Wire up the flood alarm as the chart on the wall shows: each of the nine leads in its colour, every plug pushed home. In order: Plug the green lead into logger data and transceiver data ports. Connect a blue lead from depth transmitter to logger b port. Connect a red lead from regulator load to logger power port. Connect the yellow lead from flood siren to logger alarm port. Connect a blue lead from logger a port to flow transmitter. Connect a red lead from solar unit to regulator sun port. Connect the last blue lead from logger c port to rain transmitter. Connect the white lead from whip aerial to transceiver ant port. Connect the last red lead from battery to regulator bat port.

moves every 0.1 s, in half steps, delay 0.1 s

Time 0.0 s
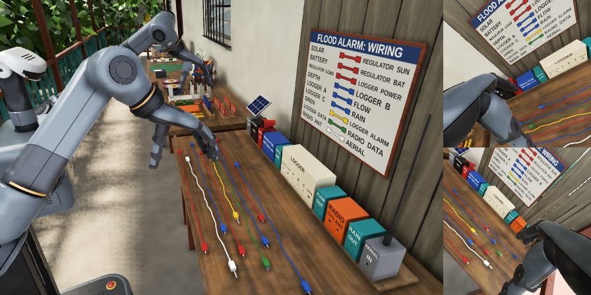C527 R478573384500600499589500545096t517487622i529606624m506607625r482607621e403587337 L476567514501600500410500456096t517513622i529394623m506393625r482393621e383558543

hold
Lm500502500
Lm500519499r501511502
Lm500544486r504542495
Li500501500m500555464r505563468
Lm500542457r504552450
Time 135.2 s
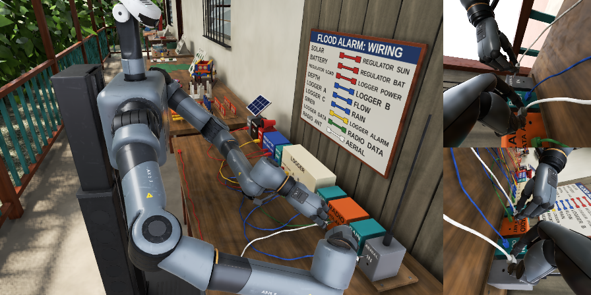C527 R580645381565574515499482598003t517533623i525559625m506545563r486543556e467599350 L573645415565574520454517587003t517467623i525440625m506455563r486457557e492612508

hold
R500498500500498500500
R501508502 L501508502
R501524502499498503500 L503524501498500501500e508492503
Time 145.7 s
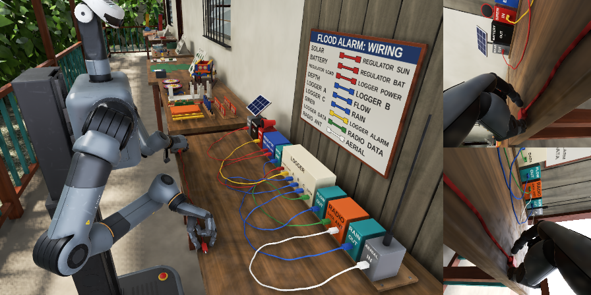C527 R484666414516574434598482504011t515527623i525566625m506544575r487540567e410622367 L446665571482572567413520455011t515472623i525434625m506456575r487460566e376594586

Lt503502501
Rt503500501i500498500 Lt503500501i500504500
Rt502503501i499496500 Lt502497501i499506500
Lt502496501
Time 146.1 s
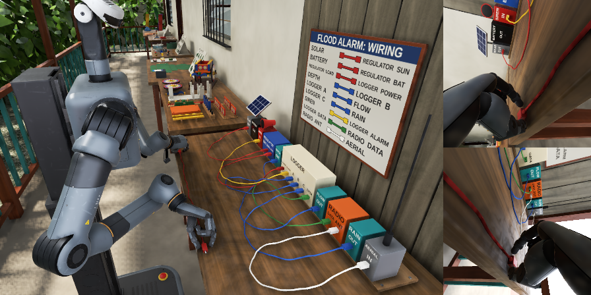C527 R484666414516574434598482504011t515528623i525566625m506544575r487540567e410622367 L446665571482572567413520455011t515473623i525434625m506456575r487460566e376594586

Rt502504500i500496500 Lt502495500i499508499
Rt502505500i499495500 Lt502493500i499509499
Rt502506500 Lt502493500i499509499
Ri500494500 Li499510499
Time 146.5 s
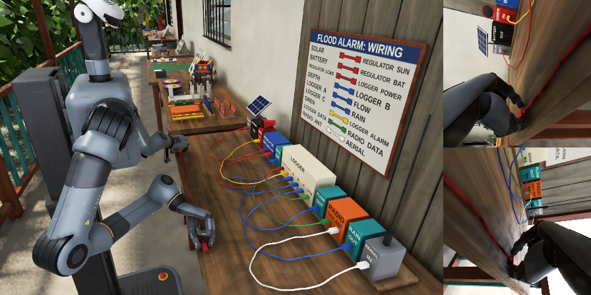C527 R484666414516574434598482504006t515531623i525563625m506544575r487540567e410622367 L446665572482572567413520455005t516468624i525437626m506456575r487460566e376594586

Rt501500500 Lt501497499i499508498
Rt501504499i499494498r500500499 Lt501492497i499513495m500500498r500500499
Rt502509497i499489496m500500497r500500497 Lt502488496i499517493m500500497r500500497
R498504496t502514495i499486494 L496506500t502487496i498518493
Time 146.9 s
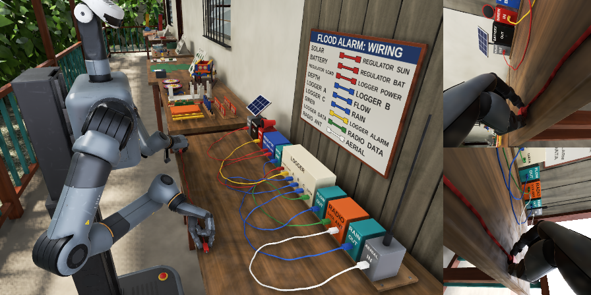C527 R485666414517574435598481504003t516533624i525561626m506544575r487540567e410622367 L446665572483572567413521455002t516466624i525439627m506456574r487460566e376594586

R496492502t502512496m500500497r500500497 L494494496i498519493m500500497r500500497
R495478504t502512497i499485495m500500497r500500497 L497478493m500500497r500500497
R497466508t503510497i499488496m500500497r500500497 L501466493t504489497i499516495m500500497
R497466508t503507499i499492498m500500497r500500497 L503466492t504492498i499511496m500500497r500500497
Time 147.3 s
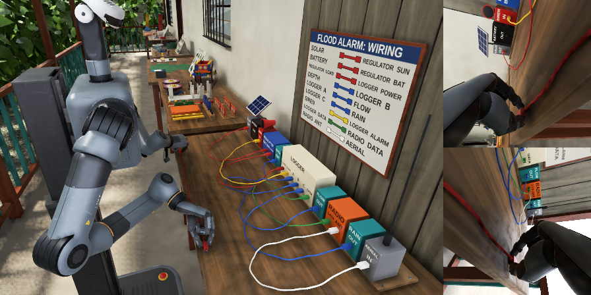C527 R484664414516574434598482504001t515535623i525560625m506544571r487540563e410622367 L446663571482572567413520455001t514466624i525441626m506456570r487460562e376593586

R500480504t503506499i499494498m500500497r500500497 L502480495t503493498i499509497m500500497
R501494502m500500497r500501498 Lm500500497r500499498
Lt503492498
Rr500501499 Lr500499499
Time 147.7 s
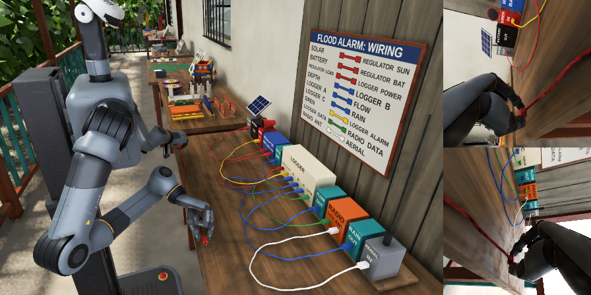C527 R484659415516574434598482504002t515534624i525560625m506544567r487541559e410623368 L446659570482572566413519455002t515467624i525441626m506456566r487459559e376592586

R501500502t502508498i499492498 L500500500500502500500t503490498i499510497
R514500511500496500500t502509497i499491497m500501499r500501499 L512500503500506500500t503489497i499511496m500500499r500499499
R532500523500490500500m500501498r500501499 L525500506500512500500r500499499
R551500536500482500500r500501499e544522511 L540500511500518500500m500499498r500499499
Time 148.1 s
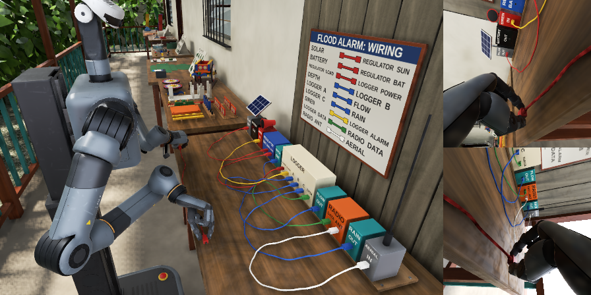C527 R485659416517574434598482505002t515534624i525560625m506544566r487542558e411624368 L447659570483572567412519457002t515467624i525441626m506456565r487458558e376591587

R563500548500478500500r500501499e557526514 L550500513500524500500r500499499
R568500559500474500500t503510498i499491497m500500499e560528521 L555500515500526500500t503489497i499512496
R566500569502472499500t503511497i499489496e561528528 L556498517499528498500t503487496i499514495
R557498579502472499500t503513496i499487495e559528535 L557498519497528499500t503485495i498516494
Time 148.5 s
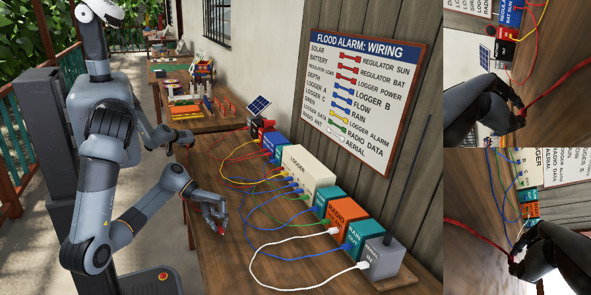C527 R498659427526573437596482520002t515534623i525560625m506545564r486543557e422629372 L458659573494572569406519472002t515467624i525441626m506455564r486457557e379587588

R548496588502472499500t504515495i499485494e557524540 L558498518498528501500t504483495i499518493
R539496592501472502500t504517494i499484493e554522542 L558496518500528500500t504482494i498520492
R532496595501472502500t504518494i498482493 L557496519499528498500t505480493i498521491
R528494597502472499500 L557496520499528498500
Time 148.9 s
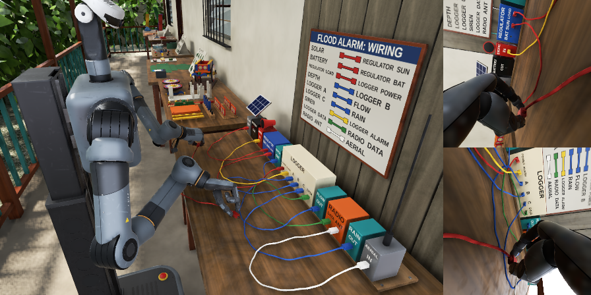C527 R509659446538574444590483539001t515535623i525559625m506545564r486543557e434635381 L471658577508572569402518492002t515466623i525441626m506455563r486457557e381582590

R525494596502470499500 L555494521499528498500
R525494596502470499500 L555494521500530500500t506481493
R525494596502472499500 L557494520500530500500e513480505
R525494596503472501500 L557494520497528499500
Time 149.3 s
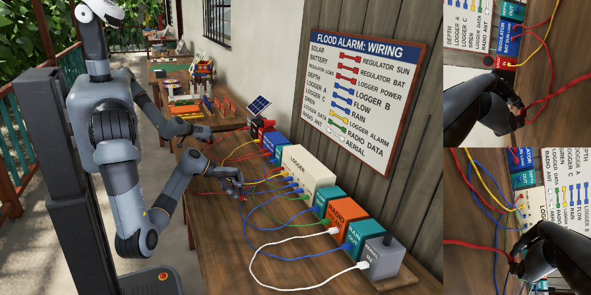C527 R515657467550573454580482557001t514535623i525559625m506545564r486543557e444639392 L484657582522572566403518513001t514466623i525441626m506455563r486457557e383578591

R525496596501472502500e549498546 L556492523497528499500
R527494595500472500500e551494545 L556490523498528501500
R527492595502470499500t506518494e547494547 L555488521500528500500
R525492596503470501500e544492548 L555490519499528498500
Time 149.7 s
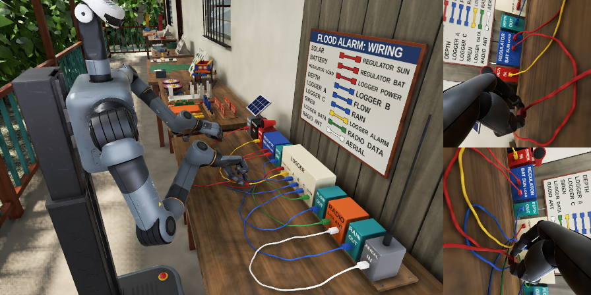C527 R521656489558573464567483572001t514535623i525559625m506545564r486543557e454639403 L497655586535573559407518533001t514466623i525441626m506455563r486457557e386576592

R526492593503470501500e544486548 L552488518499528498500
R526490593503470501500e545482548 L547488516500528500500
R527488595503470501500 L544488515498530501500
R527488595502470499500 L542490516498528501500
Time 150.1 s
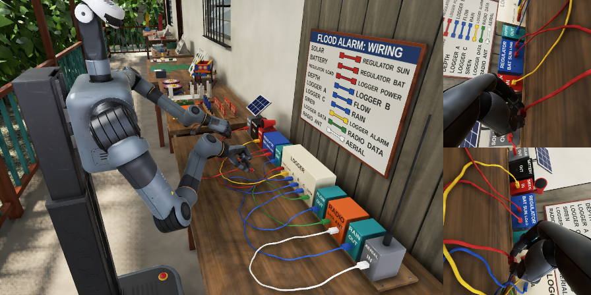C527 R527654510564574478550482585001t514535623i525559625m506545564r486543557e464636414 L508653590547572551416518551001t514466623i525441626m506455563r486457557e389580592

R527486595502468499500e564458541 L538490520500526500500
R527486595501468502500e567452542 L539488520500528500500e515578476
R530486592501470502500e551456550 L541488519500528500500
R528486593503468501500e538458555 L542488516498528501500
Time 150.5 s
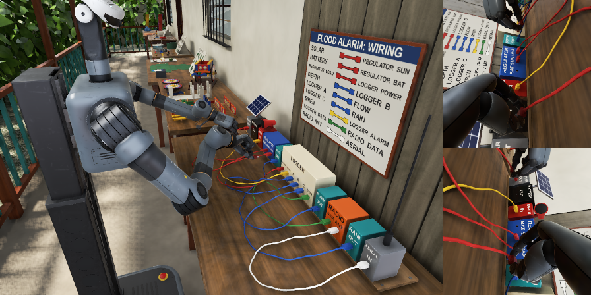C527 R533652531567574493529483594001t514535623i525559625m506545564r486543557e476628426 L517651595556573540428518567001t514466623i525441626m506455563r486457557e390596588

R527486591503470501500t507518494 L542486516499528498500
R525488581503472501500 L541486514499526498500t507481494i498521491
R523488571503476501500 L539486513500524500500
R517490554500482500500 L534488511500520500500
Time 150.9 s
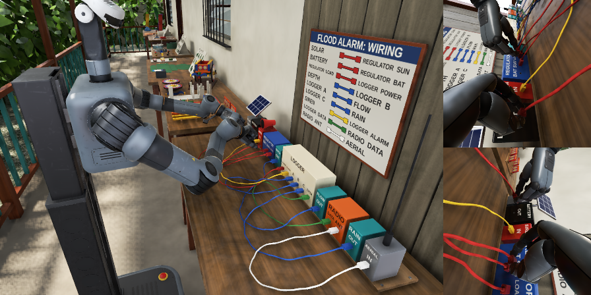C527 R538649552567574508508482598001t515535623i525559625m506545564r486543557e483618438 L526649598563573527444519581001t514466623i525441626m506455563r486457557e402603585

R512494536500488500500 L523492507500514500500
R506498517503494501500 L510494502500508500500t506482494i498519492r500500499
Rt506515495i499484494r500500499 Lt506488497i499514495
Rt505510497i499490496 Lt506491498i499511496
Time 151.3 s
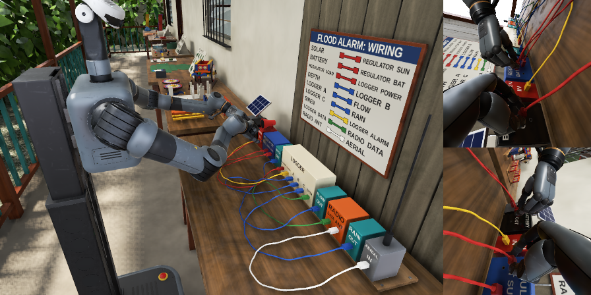C527 R541647561566574514499482598001t515535623i525559625m506545564r486543557e485613446 L532647599565573519454519587002t515466623i525441626m506455563r486457557e411603584

Rt504508498i499491497 L500500500t505490497
hold
Lt502488497
Ri499491497
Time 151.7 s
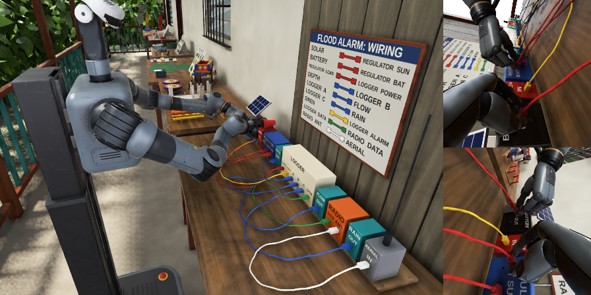C527 R541647561566574515499481598002t517534624i525560625m506545564r486543556e485613445 L532647599565573519454519587003t518467624i525441626m506455563r486457556e411603584

hold
hold
hold
hold
R502522499498496501500 L502520499500502500500
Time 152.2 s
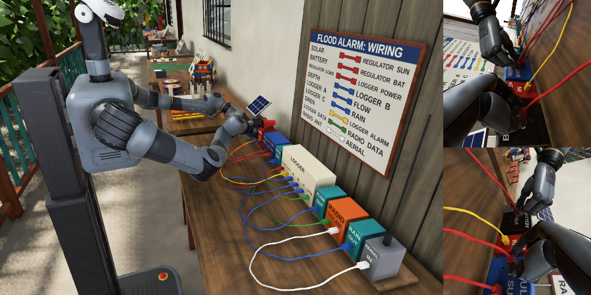C527 R541647561566574515499481598002t517534624i525560625m506545564r486543556e485613445 L532647599565573519454519587003t517467624i525441626m506455563r486457556e411603584

R504540498499492503500 L506540499500504500500
R511540500 L513540501
R518526501501496502500 L521526502502502499500
R517512503 L516512502
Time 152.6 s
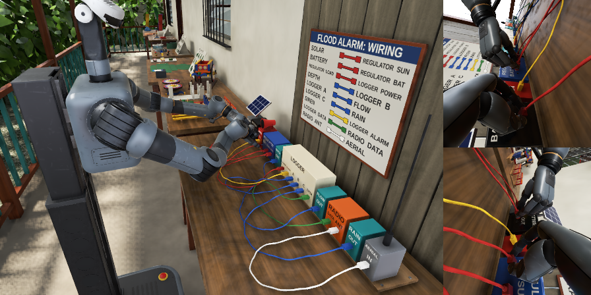C527 R542654560564575516496482598002t517534624i525560625m506545564r486543556e484613446 L533653599566573518455519587003t517467624i525441626m506455563r486457556e414606581

R512502503 L512502503
R509500500 L510500502500498500500t502488496i499512496
R513502499500502500500t501510497i499490496 L513502501t502486495i499514495
R513504499t501512497i499488496 Lt502484495i499515494
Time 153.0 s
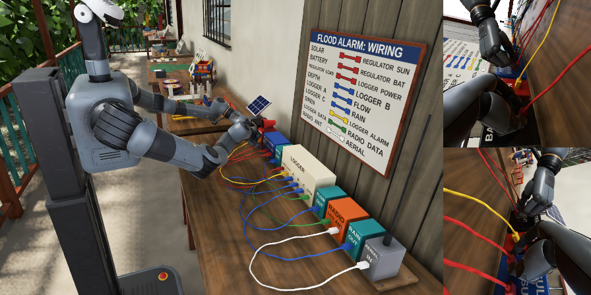C527 R545655561564575518494482598002t517534624i525560625m506545564r486543556e484612448 L535655600566573518456519588003t517467624i525441626m506455563r486457556e418606580

Rt501514496i499487495 L510502502t502482494i499517493
R510504498t501516495i499485495 Lt502481494i498519493
Rt502517494i499484494 Lt503479493i498520492
Rt503519493i499482493
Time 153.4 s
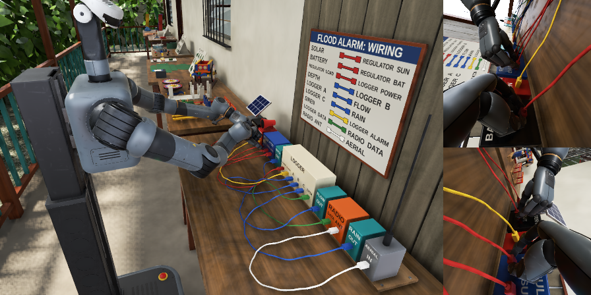C527 R545655561564575517495482598002t516534624i525559625m506545564r486543556e484612448 L536655600566573518455519587002t516467623i524442626m506455563r486457556e419606580

Lt504480493
R510506498500502500500t504525490i498476489r500500501 L509504500t505473489i498526487
R513506499499504498500t505527489i498474487 L512506501501498497500t506470487i498529485
R517508499499506498500t505527488i498473486 L516506502
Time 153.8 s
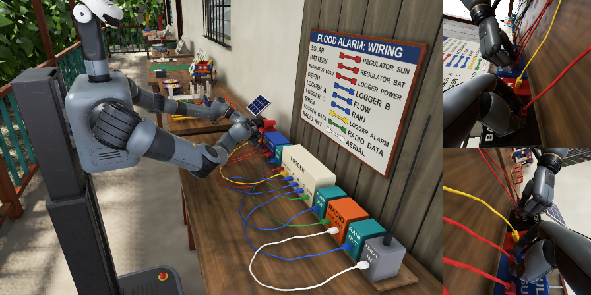C527 R545655561564575517495481598001t515535623i525559625m506545564r486543556e484612448 L536655600566573518455519587002t515466623i524442626m506455563r486457556e419606580

R522510499 L521506502501498497500t506471488
R526510499t507527489i498474487 L526506504
R530510500 L528506505500498500500
R532510499498502501500 L528506503
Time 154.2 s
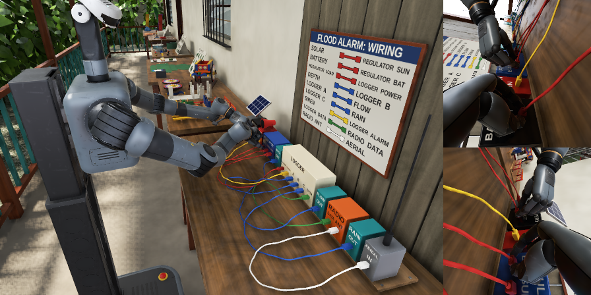C527 R546655561565574516497481598000t513535623i524558624m506545564r486543557e483612450 L537655600567572520454519587001t514466623i524442625m506455563r486457556e421607579

hold
hold
R524510496500502500500
hold
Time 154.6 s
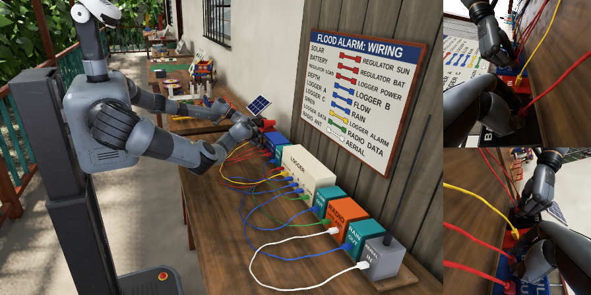C527 R547655562565575516497482598000t513535623i524558624m506545564r486543557e483611451 L538655600566572520454519587001t514466623i524443625m506455563r486457556e422607578

hold
R516506497t504516495i499485494 L514504502t503483495i499517493
R507504497t500501500i500498500 L506502499t500498500i500502500
R504502498t500499500i500501500 L502500499t500501500i500499500
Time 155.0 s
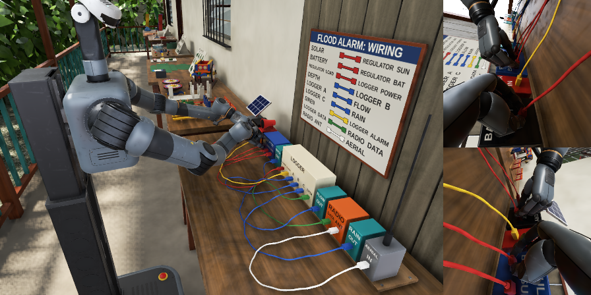C527 R547655562565575516498481598000t513535623i524558624m506545564r486543557e483611451 L538655600566572520454519587001t514466623i524443625m506455563r486457556e421607579

R501500497t500499500i500501500 L500500500t500501500i500498500
R499496498t500498499i500501499 L498498501t501501499i500498499
R495492498t500497500i500501500 L494492501t501501500i500497500
R488478497t502493500i501505499m500499504r500499503 L491486500t502506500i501492500m500501504r500501503
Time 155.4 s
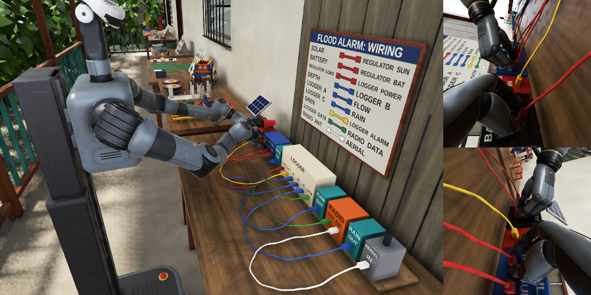C527 R547655561565575515499482598004t512533623i525561625m506545564r486543557e483612450 L538655600566572520454519587006t513470624i525441625m506455563r486457556e419607579

R480464494t503494501i501506500m500499507r500498506 L488482499t502506500m500500506r500503506
R473452479t503496501i500505500m500498507r500498507 L486478498t502503500i500496500m500500506r500502507
R473448459500502500500t502499500i500501500m500500506r500498506 L485474496m500500506r500502506
R482458431500506500500t502500500i500499500m500500505r500499504e521516425 L484468489m500501505r500500505
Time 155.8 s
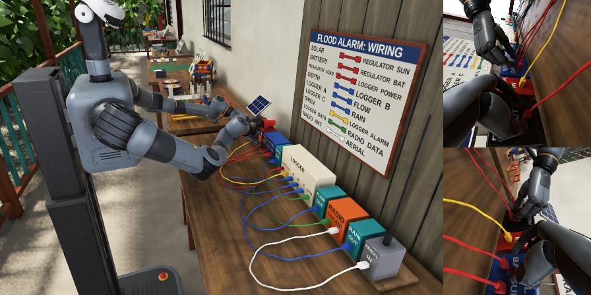C527 R543648559565575515499482598012t515527623i525567625m506543570r487541562e485613445 L535652600566572520454519587014t516475624i525433625m506455569r487459561e416605581

R492470409500510500500 L481464487m500501504r500500503
R496480399498510501500 L476466480r500500502
R495482401498510501500 L474466472
R495482401498510501500 L472470467m500500501
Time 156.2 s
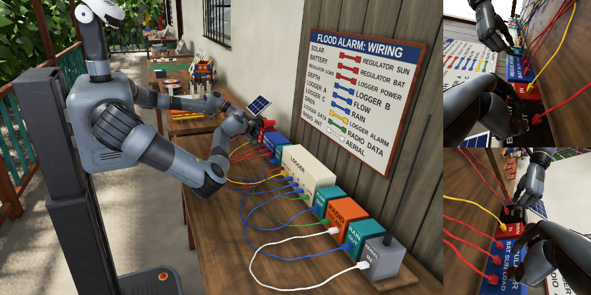C527 R540641542566575512504482598012t517526623i525566625m506543575r487540566e488617427 L531644597567572520454518587013t516474624i525434625m506456574r487460566e408602585

R496482399500510500500 L472474462
R496482399499510498500 L473476459
R496482399497512499500 L472474458499500503500
R495482401498512501500 L472474458
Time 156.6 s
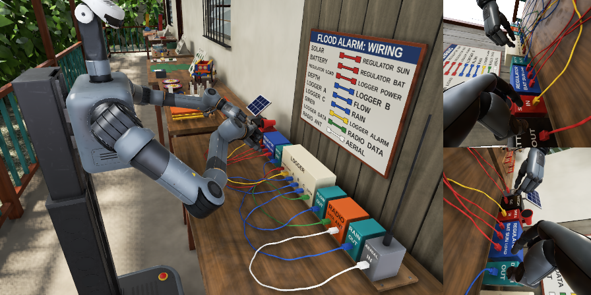C527 R539637520567574507510482598012t517526623i525566625m506543575r487540566e486620408 L525638589567572520454518587013t516474624i525434625m506456575r487460567e400598587

R495482401500510500500 L473476459
R497482401500510500500e477484414 L473476459
R497482401498510501500 L473476459
R496482399498510501500 L473476459
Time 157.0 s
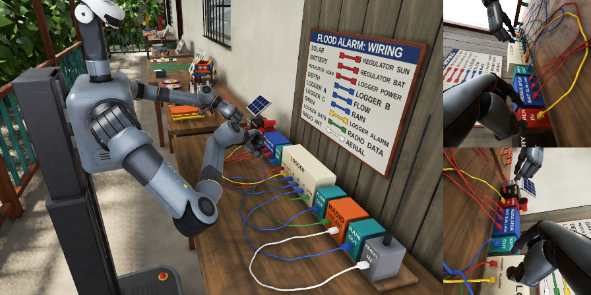C527 R538633499567574502518482597012t517526623i525566625m506543575r487540566e481619390 L520632580566572520453518587013t516474624i525434625m506456575r487460567e393592590

R495482401500512500500 L474478461
R495482401500512500500 L476478465
R497482401498510501500 L478480470
R498484407498510501500 L481484473499502503500
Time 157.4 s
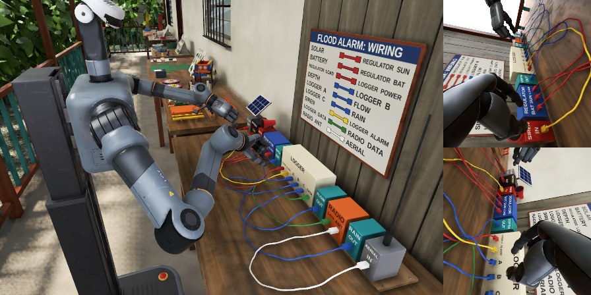C527 R537629477567574497525482595012t517526623i525566625m506543575r487540566e473613373 L514627572566572520453518587013t516474624i525434625m506456575r487460567e387585591

R498486418500510500500 L485488476
R497488435499506498500 L489490481
R496490451497504499500 L490492487
R499494474 L495494494
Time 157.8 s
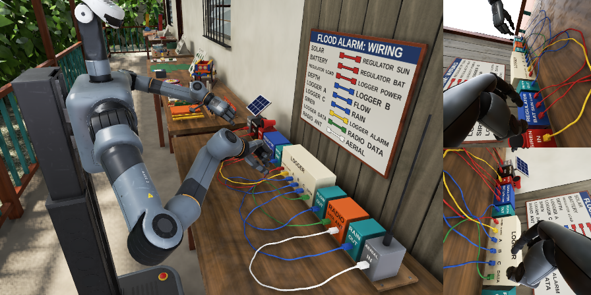C527 R537625459567574493530482594012t517526623i525566625m506543575r487540566e464605359 L511624567565573520454518587013t516474624i525434625m506456575r487460567e385580591

R500498491500502500500
hold
hold
hold
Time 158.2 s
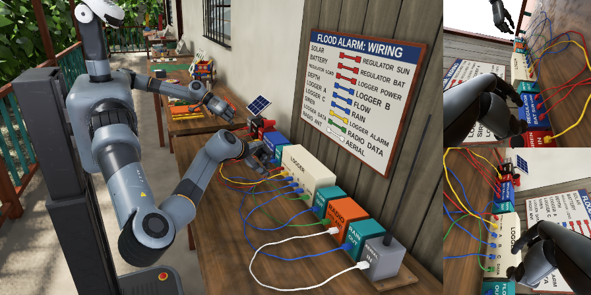C527 R537625456567574492531482593012t517526623i525566625m506543575r487540566e462603356 L510624566566573519454518587013t516474624i525434625m506456575r487460567e385580591

hold
hold
hold
hold
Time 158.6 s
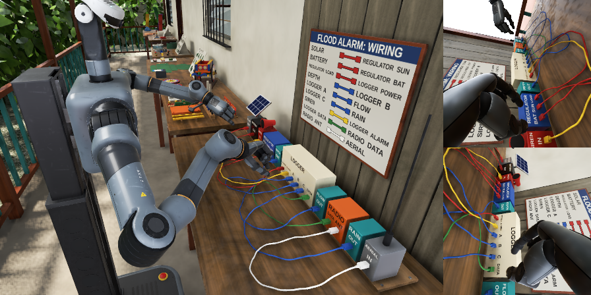C527 R537625456567574492531482593012t517526623i525566625m506543575r487540566e462603356 L510623566566573519454518587013t516474624i525434625m506456575r487460567e385580591

hold
hold
hold
hold
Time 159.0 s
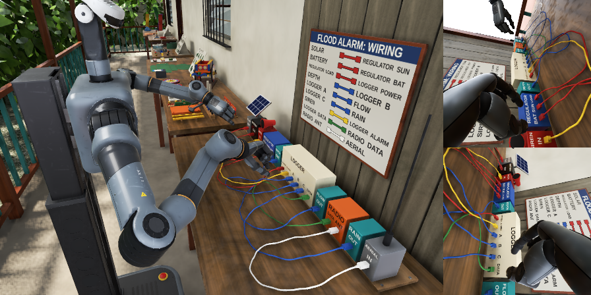C527 R537625456567574492531482593012t517526623i525566625m506543575r487540566e462603356 L511624566566573519454518587013t516474624i525434625m506456575r487460567e385580591

done
